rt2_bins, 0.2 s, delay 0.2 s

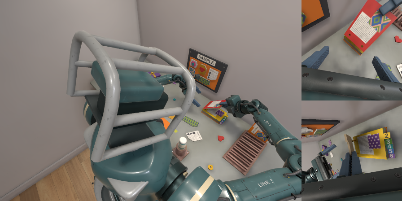R 601 -42 119, 25 71 -66, 2 -68 -73, 4. L 578 99 84, 39 -58 -71, -83 -56 0, 110. Base. Camera -54 -208 774, 42 53 -73, 75 -66 -4

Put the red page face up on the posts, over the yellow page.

0 128 124 122 128 128 128 255 128 128 128 128 128 128 0 128 128 128
